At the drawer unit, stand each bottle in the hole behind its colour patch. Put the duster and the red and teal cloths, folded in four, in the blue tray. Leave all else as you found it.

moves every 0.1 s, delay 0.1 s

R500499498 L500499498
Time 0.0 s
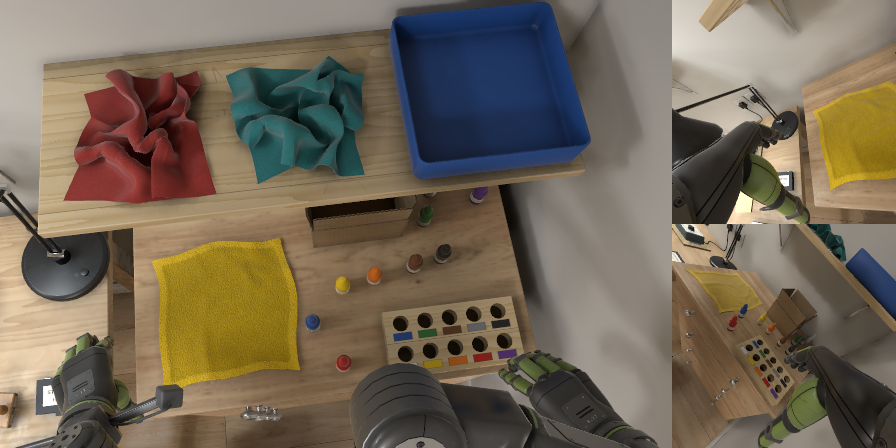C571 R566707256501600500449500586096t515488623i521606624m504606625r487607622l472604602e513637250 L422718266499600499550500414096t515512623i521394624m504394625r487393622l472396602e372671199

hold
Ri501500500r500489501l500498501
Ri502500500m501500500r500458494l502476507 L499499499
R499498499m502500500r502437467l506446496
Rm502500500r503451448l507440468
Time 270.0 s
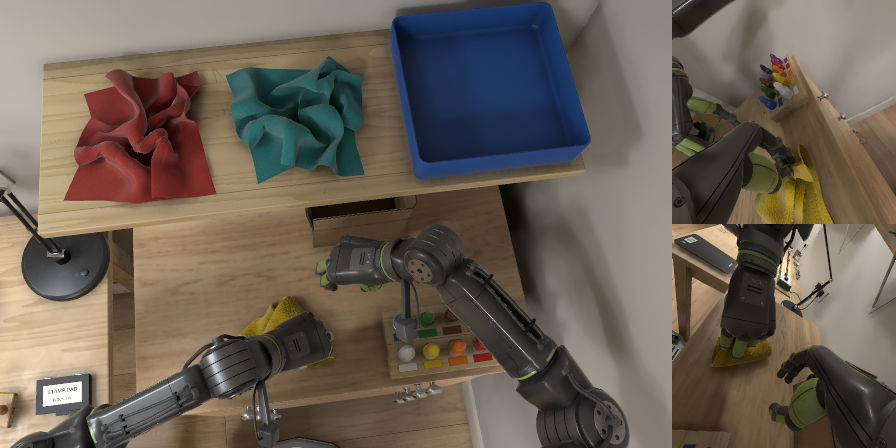C571 R505737305500600500402500518036t515521624i524572625m507572625r490540566l479539559e579700249 L488751280495599513406500466000t514460624i525447626m506444624r490457556l478458551e400715234

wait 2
Lt504475489i496512495m499509496r500500501
Lt502491496i498500498m500500499r500502503l501502502
Lt501510500i499487500m500489501r500501505l500501504
Lt501517501i500483500m500486501r500501505l500501505
Lt501520501i500484500m500487501l500501504
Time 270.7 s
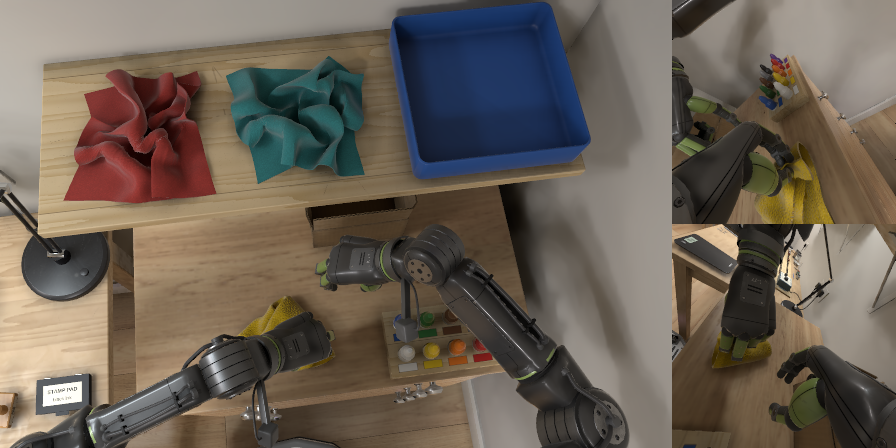C571 R505737305500600500402500518036t515521624i524572625m507572625r490540566l479539559e579700249 L488751280495599513406500466011t515464624i524439625m506437624r490458560l478460554e400715234

Lt500511501i500493500m500494501r500500502l500500502
Lt500503500r500500502l500500502
Lr500500502
Lm500501500r500500502
Ll501500501
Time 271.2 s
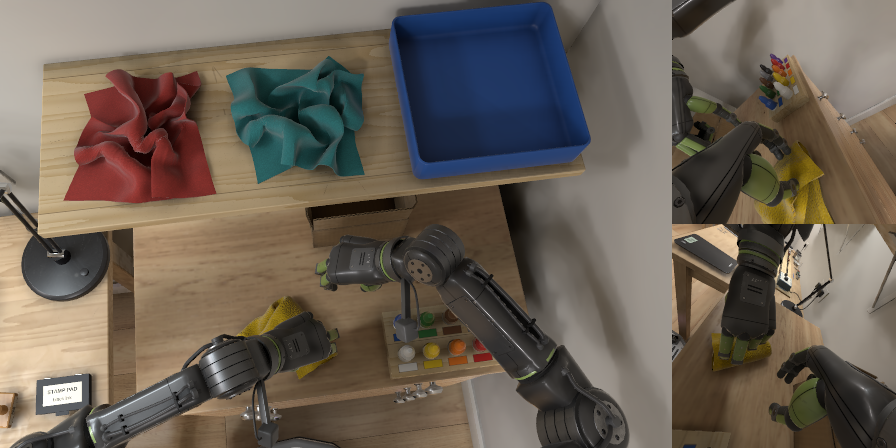C571 R505737305500600500402500518036t515521624i524572625m507572625r490540566l479539559e579700249 L488751280495599513406500466035t515478625i524428625m506428626r490459564l478460558e400715234

Lr500501501
Lr500501501
Lr500501501l500501501
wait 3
L499496499
L499490499
L498484498
L496479498500499500500
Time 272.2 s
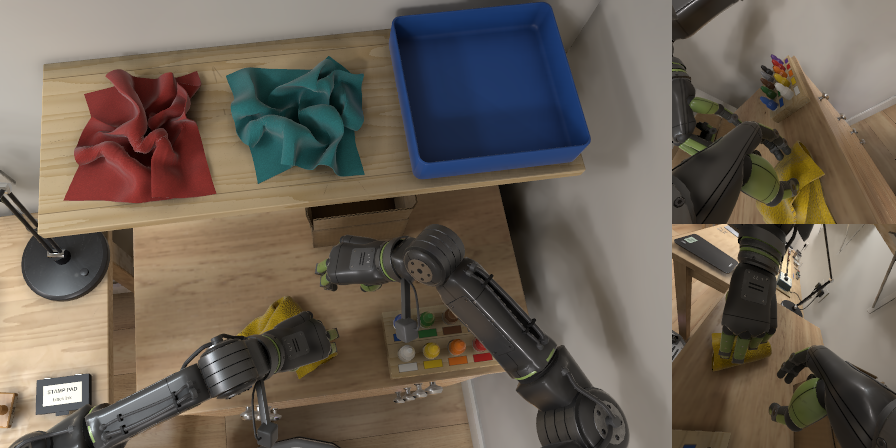C571 R505737305500600500402500518036t515521624i524572625m507572625r490540566l479539559e579700249 L488749280495599513406500466035t515478625i524428625m506429626r490460566l478461560e400714234

L492479497499495499500
L488484495498490498500
L485491493497486498500
L483494492496484498500
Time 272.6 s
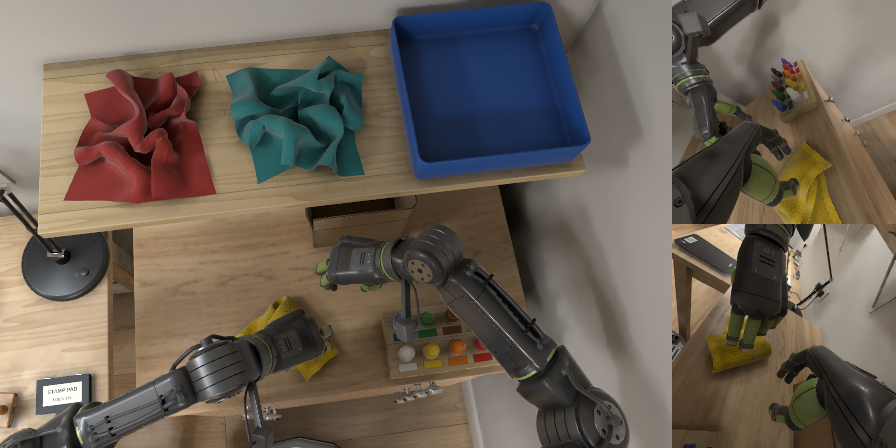C571 R505737306500600500402500518036t515521624i524572625m507572625r490540566l479539559e579700249 L485741279496599511409501459035t515478625i524428625m506429626r490460566l478461560e397712235

L483494492496483497500
L483494492497483497500
L484495492497484498500
L485495492497486498500
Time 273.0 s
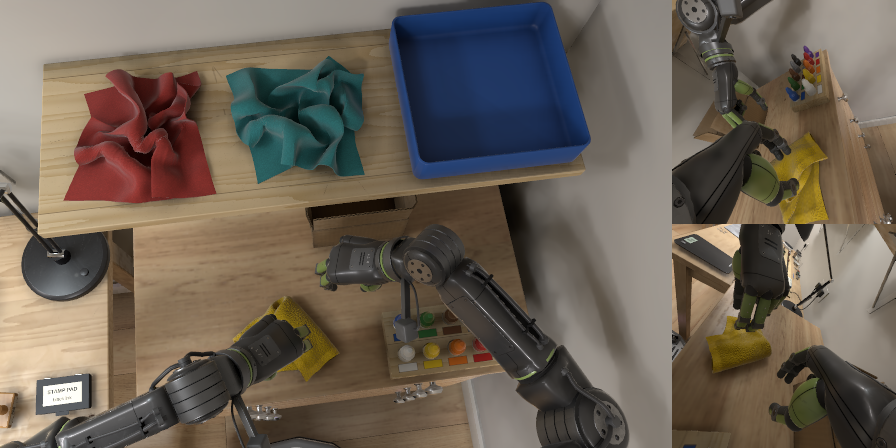C571 R505737305500600500402500518036t515521624i524572625m507572625r490540566l479539559e579700249 L478739275498600505422502438035t515478625i524428625m506429626r490460566l478461560e393715230

L486495494497487499500
L488496494497489499500
L492497495498492499500
L494498497499495499500
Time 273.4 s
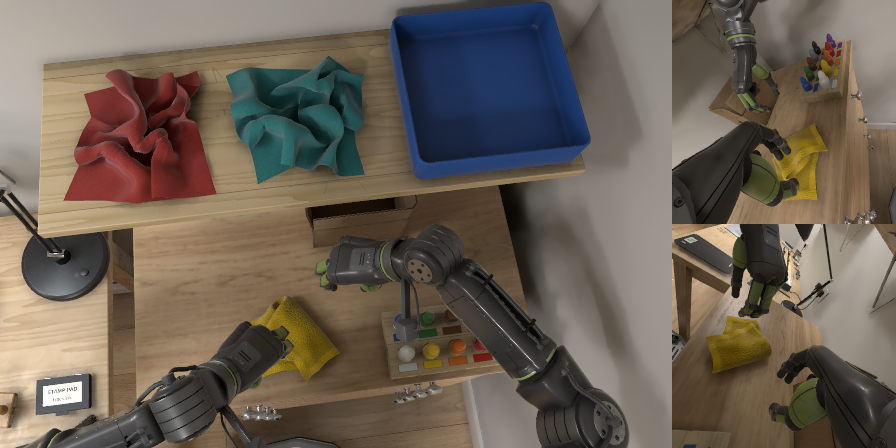C571 R505737305500600500402500518036t515521624i524572625m507572625r490540566l479539559e579700249 L472737273500600501436500424035t515478625i524428625m506429626r490460566l478461560e390717227

L496498498
L498499498500499500500
hold
hold
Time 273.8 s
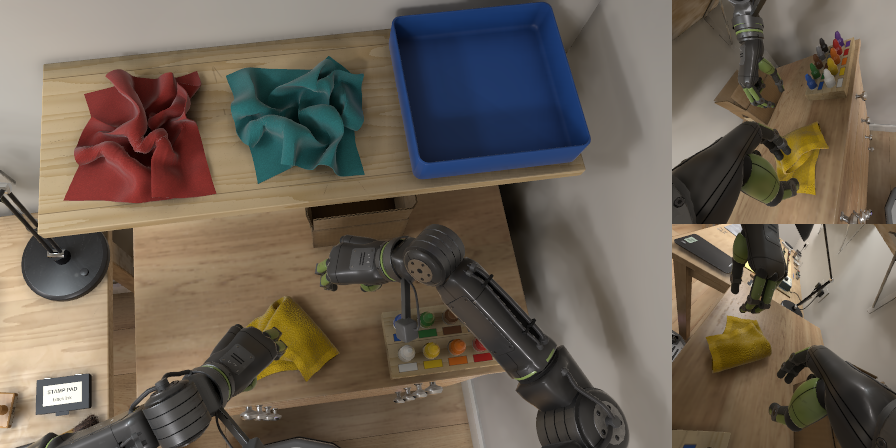C571 R505737305500600500402500518036t515521624i524572625m507572625r490540566l479539559e579700249 L471737272501600500439500420035t515478625i524428625m506429626r490460566l478461560e389717226

hold
L499500499500499500500t500496499i500502500m500502499
L498500499500497500500t501488497i499506499m500506498r500500498l501499498
L498501499500494500500t500495499i500502499m500503499r499500500l501500500
L498503499500491500500t501489498i499505499m500506499r500500498l500500498
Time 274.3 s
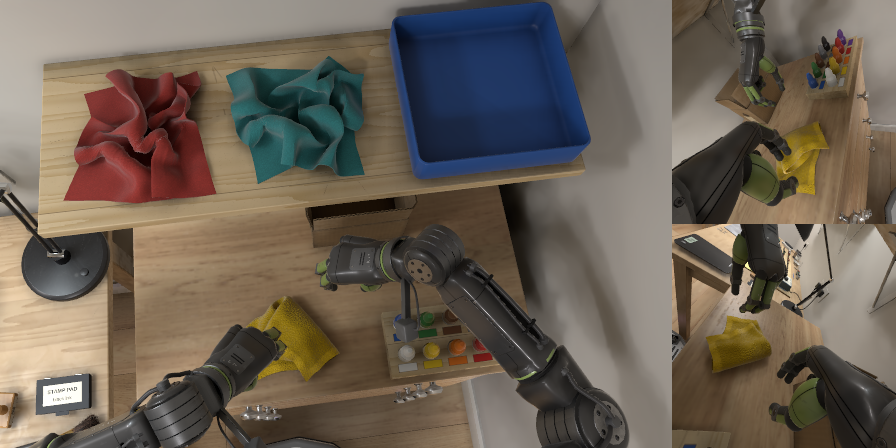C571 R505737305500600500402500518036t515521624i524572625m507572625r490540566l479539559e579700249 L471737272500600500441500419027t515473623i523431625m506431625r490460565l479461559e390718226

L497504499500489500500t500501501i500500501m500500501r500500501l500500501e503503499
L496504499500487500500t500493498i500505499m500504499r500499498l500499499
L496504499500486500500t499507502i501498501m500497501r500500502l500500501
L496505498500486500500
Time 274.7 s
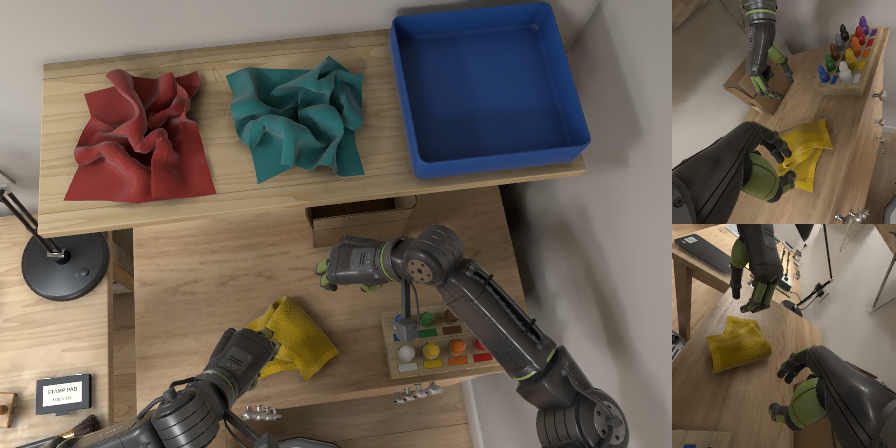C571 R505737305500600500402500518036t515521624i524572625m507572625r490540566l479539559e579700249 L469739272500600500455500411018t516467623i523434625m506435624r490460565l479461559e391719226

L496506498500485500500
L496506499500485501500
L496506499500485501500
L496505499500485500500
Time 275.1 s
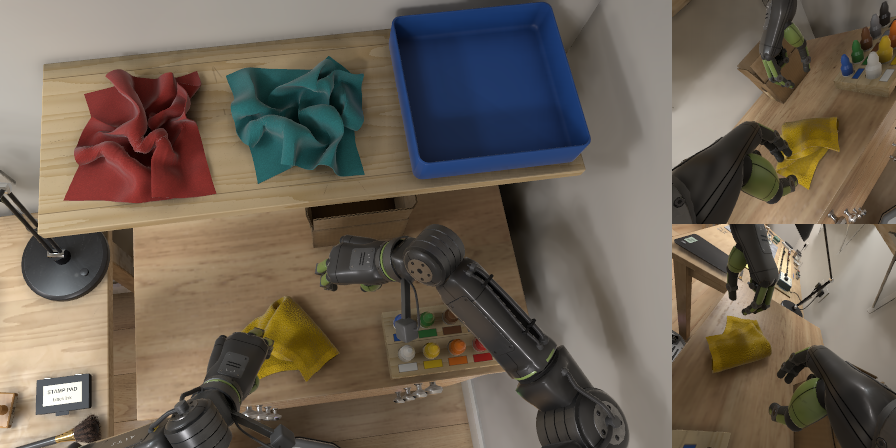C571 R505737305500600500402500518036t515521624i524572625m507572625r490540566l479539559e579700249 L468742272500600500476500403026t515473624i524432626m506432625r490460566l478461559e395723224

L495505499500485500500
L496505499500485500500
L496506499500485500500
L496506499500486500500
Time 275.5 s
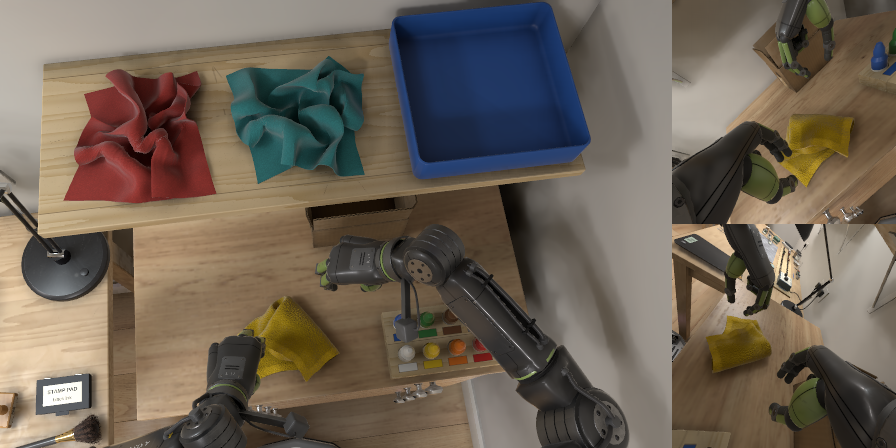C571 R505737305500600500402500518036t515521624i524572625m507572625r490540566l479539559e579700249 L466745272500600500499500400026t515474625i524432626m506432625r490460566l478461559e399726223

L497509500500488501500
L497514501500491501500
L498518502500495500500e501504496
L499519503e498503496
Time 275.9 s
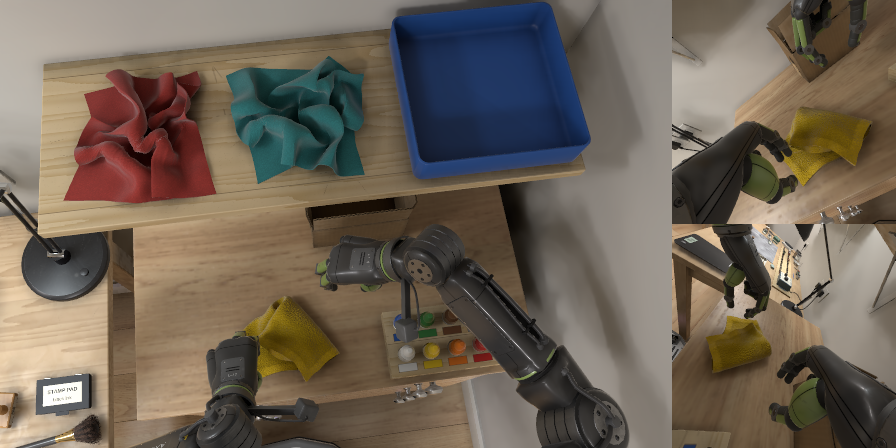C571 R505737305500600500402500518036t515521624i524572625m507572625r490540566l479539559e579700249 L465749273500600499517500401026t515474625i524432626m506432625r490460566l478461559e403728221

L500515503e498502497
L500510501501500500500
L499505500
L499501499
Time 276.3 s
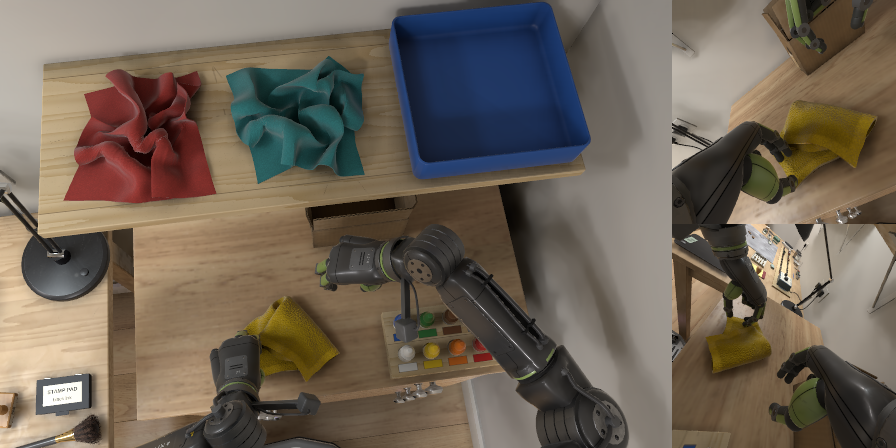C571 R505737305500600500402500518036t515521624i524572625m507572625r490540566l479539559e579701249 L465756274500600500518500402026t515474625i524432626m506432625r490460566l478461559e402729219

hold
hold
L499500499
L499501499
L499502499
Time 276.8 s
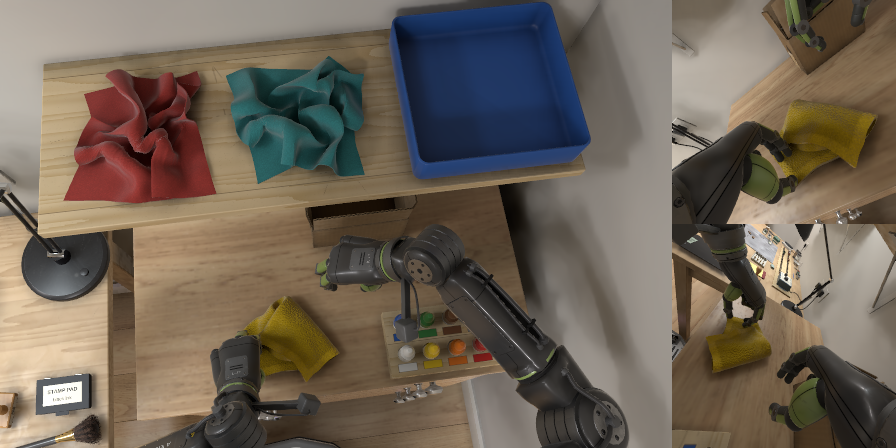C571 R505737305500600500402500518036t515521624i524572625m507572625r490540566l479539559e579701249 L465757274500600500518500402026t515474625i524432626m506432625r490460566l478461559e402730219

L500502499
L500502499
L500502498
L499503498
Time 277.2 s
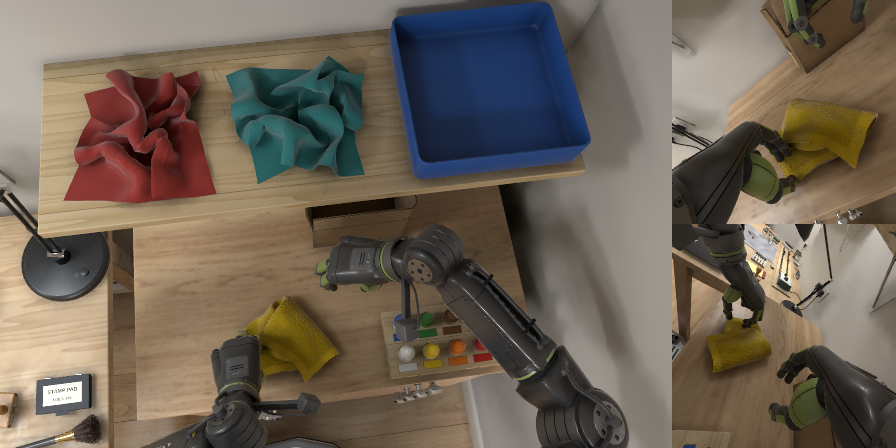C571 R505737305500600500402500518036t515521624i524572625m507572625r490540566l479539559e579701249 L465758274500600500518500402026t515474625i524432626m506432625r490460566l478461559e402730219

hold
Lt501501500
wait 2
Lt501501500i500500499
hold
Lt501501500
hold
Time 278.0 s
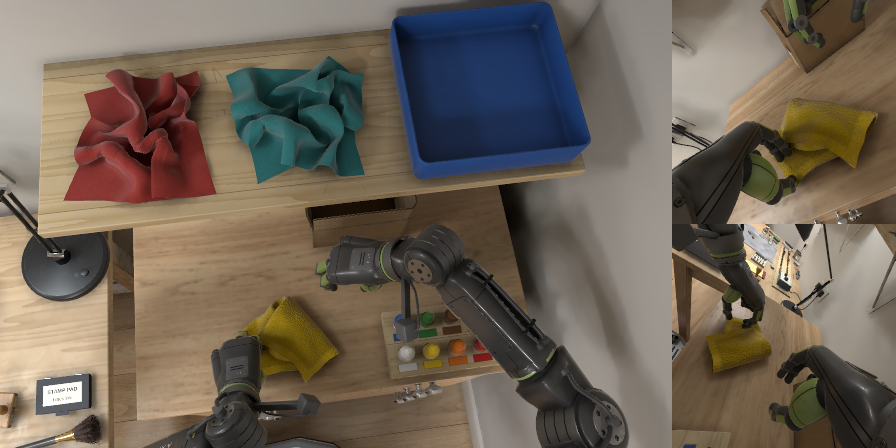C571 R505737305500600500402500518036t515521624i524572625m507572625r490540566l479539559e579701249 L465758274500600500518500402027t515474624i524432625m506432625r490460566l478461559e402730218

Lt501500500i500499500
Lt501495499i499501500m500502499r500500499l501500499
Lt501487497i499505499m500506498r500500497l501499498
L499503499t502478494i499509498m500510497l501500497
L499502499t503476491i499512497m499511496r500500497
Lt502482493i499510498m499509497r500500497l500500498
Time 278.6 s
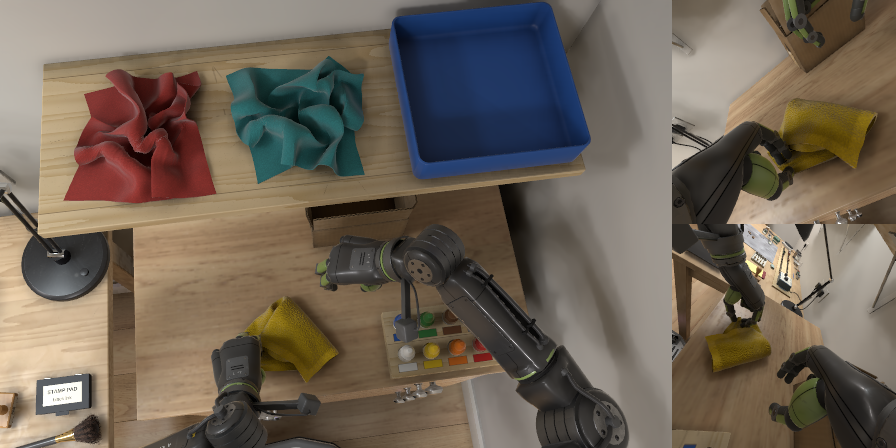C571 R505737305500600500402500518036t515521624i524572625m507572625r490540566l479539559e579701249 L465759274500600500518500402004t516458620i523438623m506440622r490460564l479461557e402730218

L499502498i499509498m500508498r500500497l500500498
Lt501487495m500508498r500500497l500499498
Lt501486494i499510497m500509497r500500497l501499498
Lt502484493i499511496m499510496l500499498
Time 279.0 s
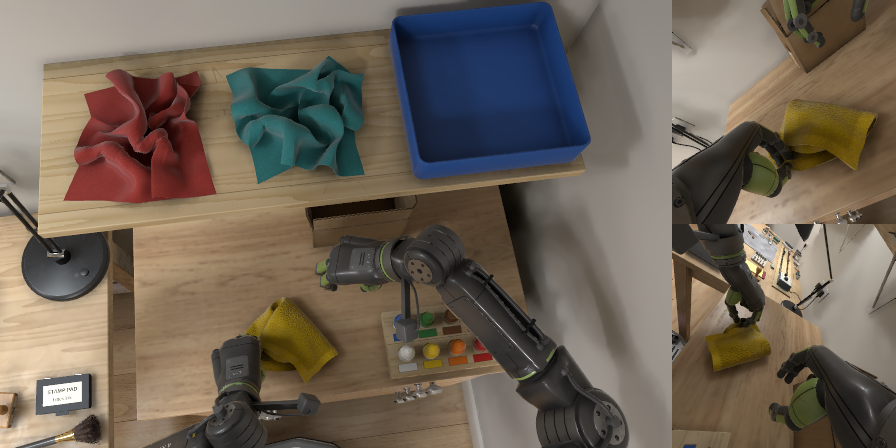C571 R505737305500600500402500518036t515521624i524572625m507572625r490540566l479539559e579701249 L465759274500600501518501402000t517455620i523440624m506442623r490460560l479460554e402730218

L499503497r500499498l500499498
Li498512497m500511496r500499498
Lt502484493l500499498
Lt501483492i498512496r500499499
Lt501481491i498512495m499511495
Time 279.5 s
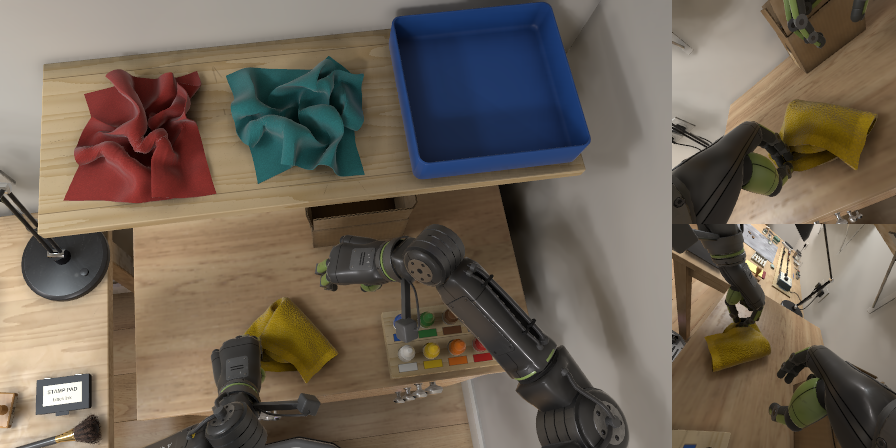C571 R505737305500600500402500518036t515521624i524572625m507572625r490540566l479539559e579701249 L465758274500600501518501402000t517456621i523441624m507444624r490459557l478459552e402730218

L499503498i498513495r499499499
Lr499499499
Lr499498499
hold
hold
L500502497
hold
hold
L499503498
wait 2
L499497498
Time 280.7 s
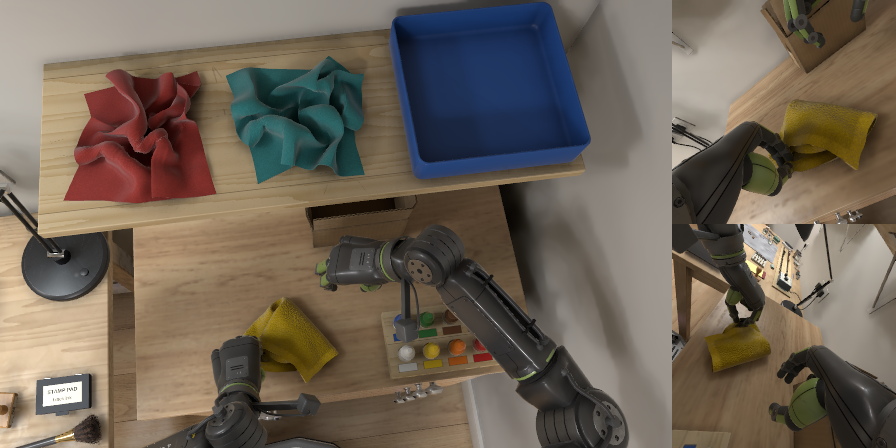C571 R505737305500600500402500518036t515521624i524572625m507572625r490540566l479539559e579701249 L465758274500600501518501402000t517456621i523442624m507444624r489457556l478458551e402730218

L499494497
L498489497m499512495
L498483498
L498476499500503500500t501480491
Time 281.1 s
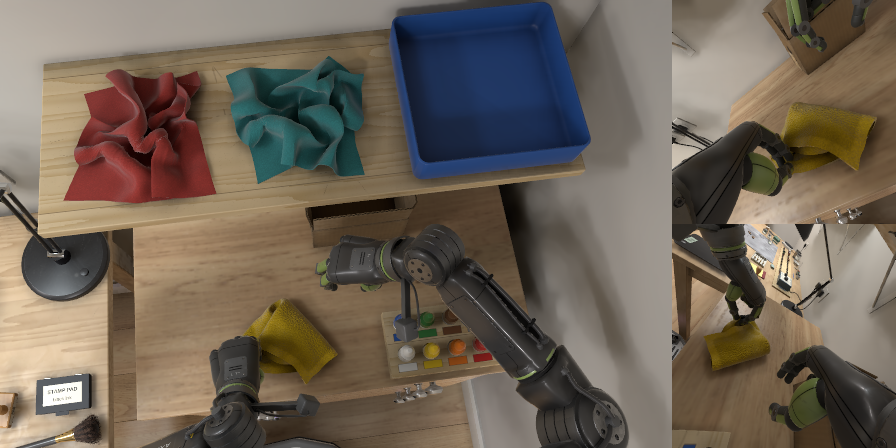C571 R505737306500600500402500518036t515521624i524572625m507572625r490540566l479539559e579701249 L465755274500600500518500402000t517456621i523442625m507444624r489457556l478458551e402730219

L500472500500506500500
L500470502500509500500i498513495m498512494
L501470502499510500500t501479490
L501469503499510500500e494482518
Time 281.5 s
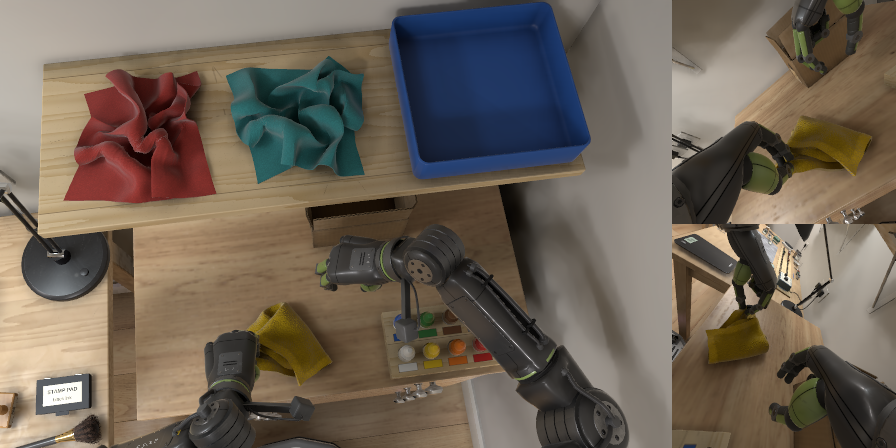C571 R505737305500600500402500518036t515521624i524572625m507572625r490540566l479539559e579701249 L465744275500600500508500400000t517456622i524442625m507444624r489457556l478458551e402726223

L501469503500511500500i497514495e488473523
L500468503500511500500e484467524
L501469502500511499500m498513494e484464523
L502469502500510499500e487466520
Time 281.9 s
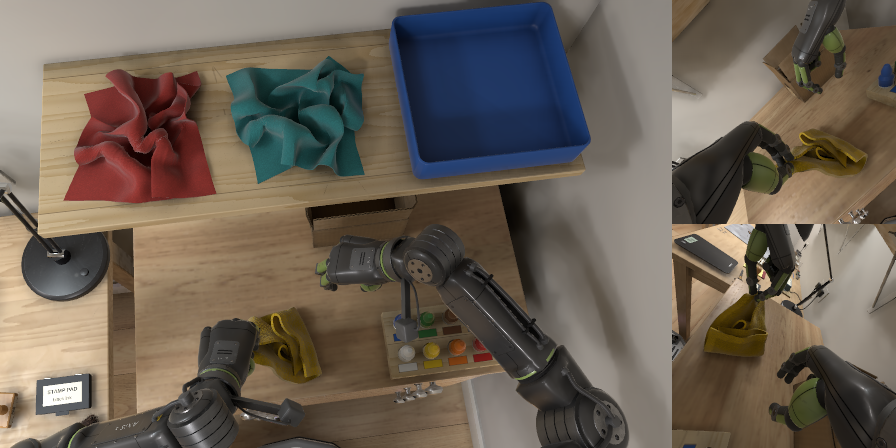C571 R505737306500600500402500518036t515521624i524572625m507572625r490540566l479539559e579701249 L466731276499600499492499400000t518456622i524442625m507445625r489457556l478458551e397716232

L501469503500510500500t501478489e493474515
L502468504500510500500i498514494e496476512
L503469504499510500500e494471513
L503469505500510499500e496471512
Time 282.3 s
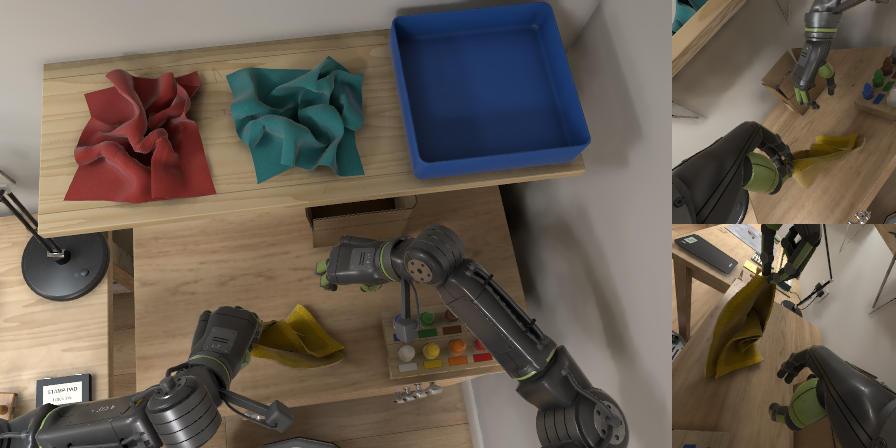C571 R505737305500600500402500518036t515521624i524572625m507572625r490540566l479539559e579701249 L467718278499600499477499403000t518456622i524442625m504446624r489457556l478458551e393703239

L503469506500510499500m501511494e499476510
L504468506500509500500e498471510
L504468505500509500500e498470509
L504469505500509499500e500476507
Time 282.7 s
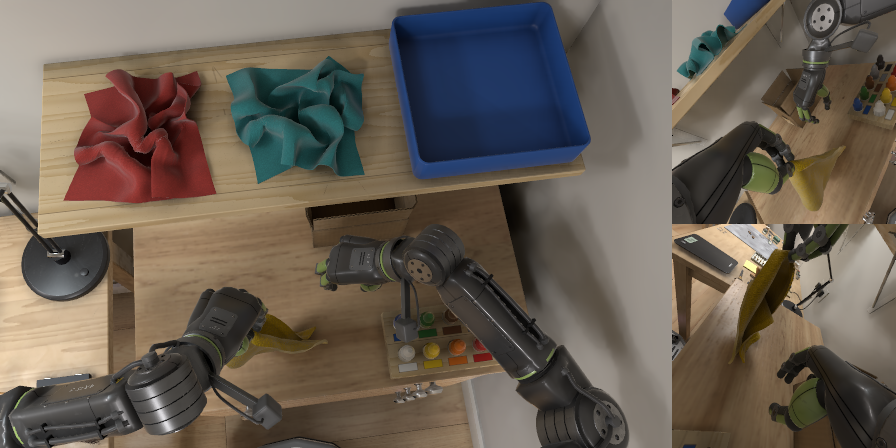C571 R505737306500600500402500518036t515521624i524572625m507572625r490540566l479539559e579700249 L469705281499600499464499407000t519456622i525442625m507447624r489457556l478458551e392691244

L504469506500509499500e499475506
L504469506501509500500i496515494e500469506
L503468506501509500500e502474505
L504471505500509499500e505483504
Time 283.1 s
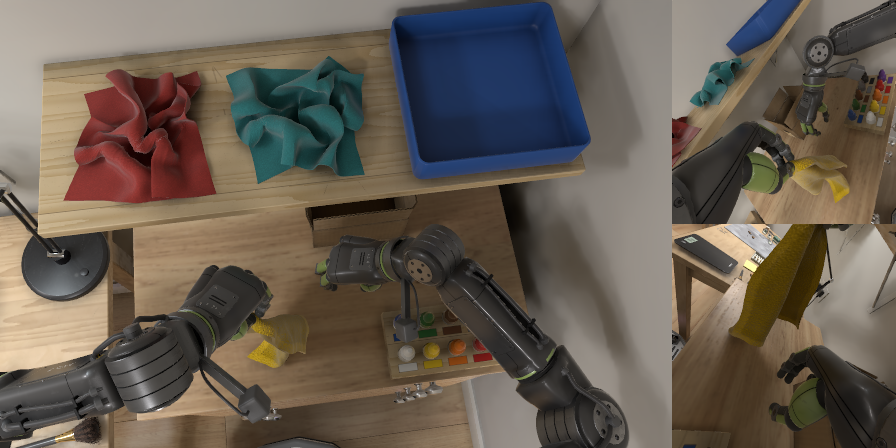C571 R505737305500600500402500518036t515521624i524572625m507572625r490540566l479539559e579701249 L471692285499600499451499413000t519456622i524442625m507447624r489457556l478458551e392678247

L503473504500508499500
L502477504500507500500
L502482503500505500500
L501487501501503500500
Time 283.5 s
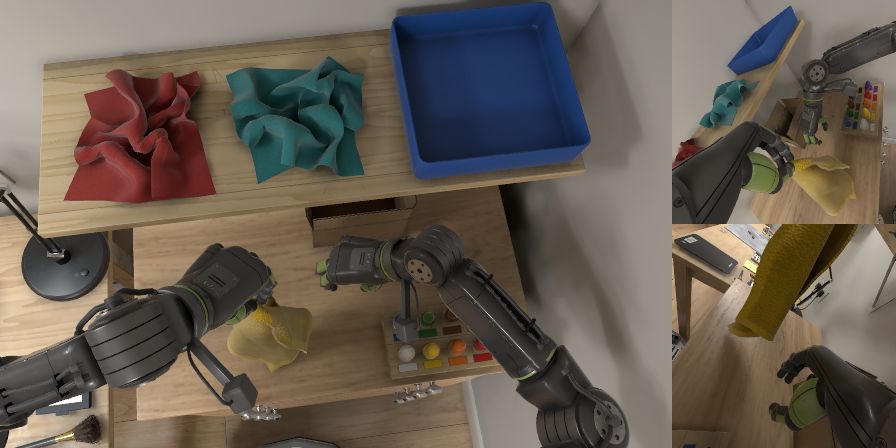C571 R505737306500600500402500518036t515521624i524572625m507572625r490540566l479539559e579700249 L472681287500600499441499419000t519456622i524442625m507447624r489457556l478458551e394671248

L500491500501502500500
hold
hold
hold
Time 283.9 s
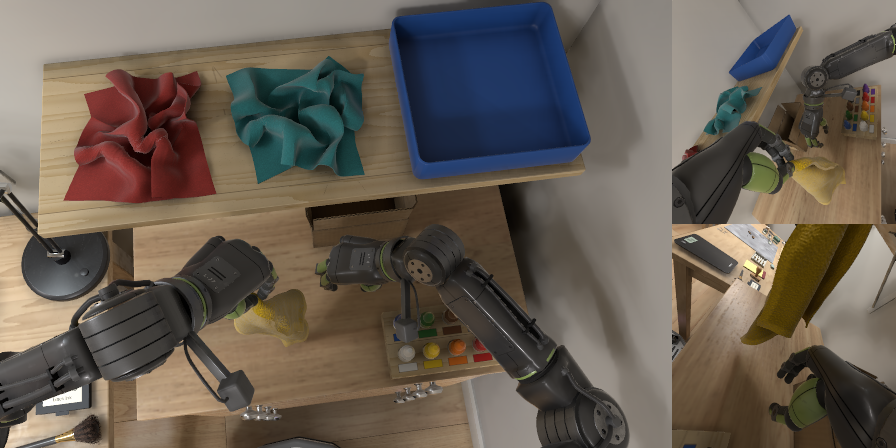C571 R505737305500600500402500518036t515521624i524572625m507572625r490540566l479539559e579700249 L473678288499600499439499420000t519456622i524442625m507447624r489457556l478458551e395669249

hold
hold
hold
hold
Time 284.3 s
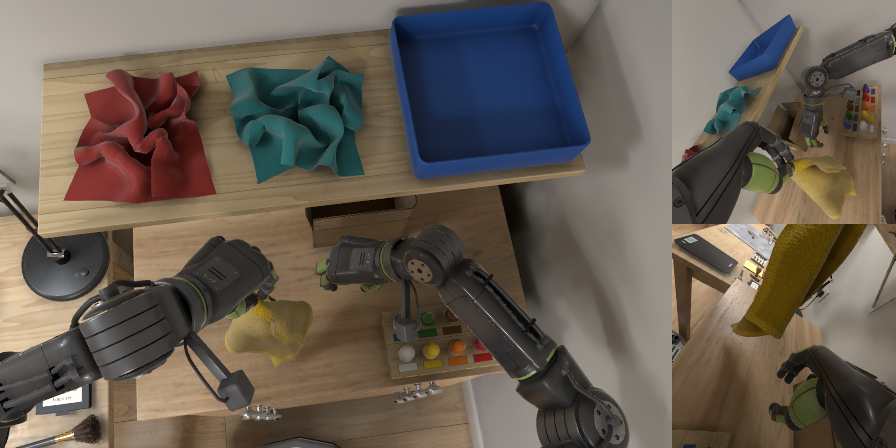C571 R505737305500600500402500518036t515521624i524572625m507572625r490540566l479539559e579700249 L473678288500600499439499420000t519456622i524442625m507447624r489457556l478458551e395669249

L499499498
hold
hold
hold
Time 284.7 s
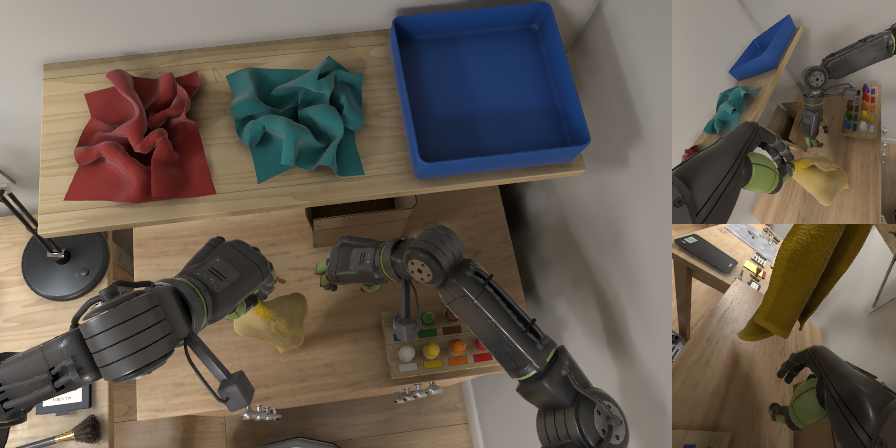C571 R505737305500600500402500518036t515521624i524572625m507572625r490540566l479539559e579700249 L473678288500600499440499420000t519456622i524442625m507447624r489457556l478458551e395669249

hold
hold
hold
hold
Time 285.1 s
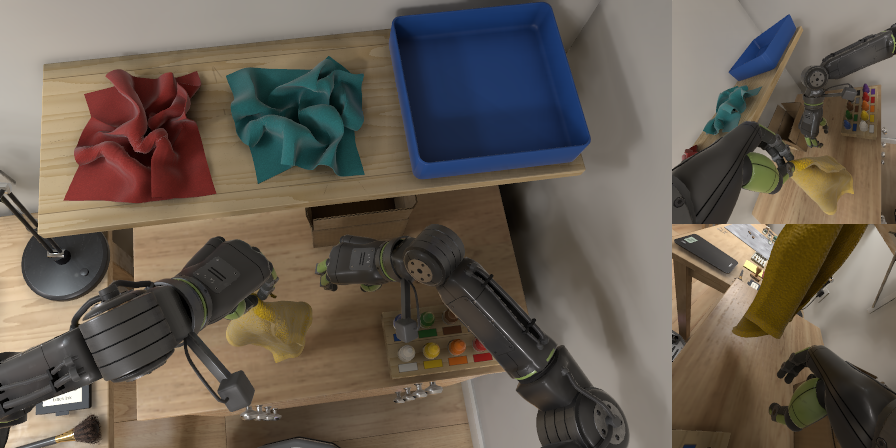C571 R505737305500600500402500518036t515521624i524572625m507572625r490540566l479539559e579700249 L473678288500600499440499420000t519456622i524442625m507447624r489457556l478458551e395669249

hold
hold
hold
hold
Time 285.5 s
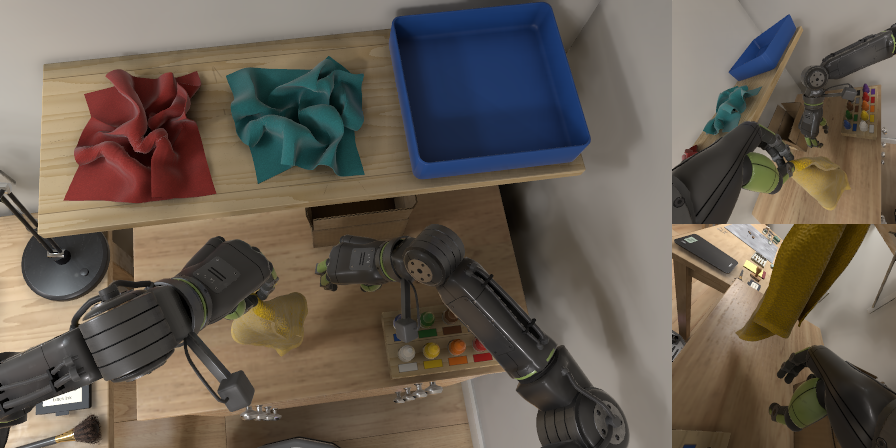C571 R505737305500600500402500518036t515521624i524572625m507572625r490540566l479539559e579700249 L473678288500600499440499420000t519456622i524442625m507447624r489457556l478458551e395669249

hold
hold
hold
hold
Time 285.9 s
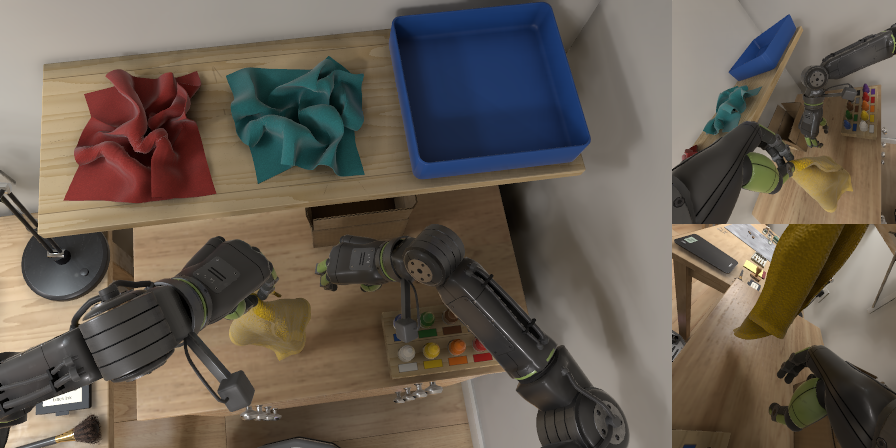C571 R505737305500600500402500518036t515521624i524572625m507572625r490540566l479539559e579700249 L473678288500600499440499420000t519456622i524442625m507447624r489457556l478458551e395669249

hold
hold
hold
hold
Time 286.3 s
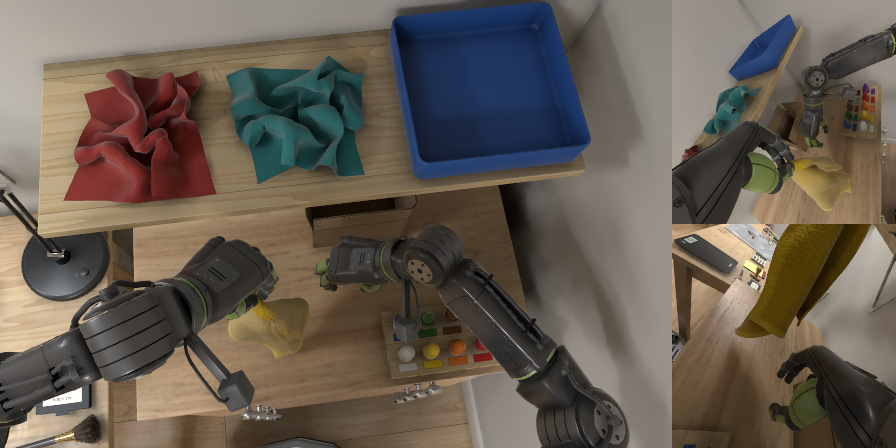C571 R505737305500600500402500518036t515521624i524572625m507572625r490540566l479539559e579700249 L473678288500600499440499420000t519456622i524442625m507447624r489457556l478458551e395669249

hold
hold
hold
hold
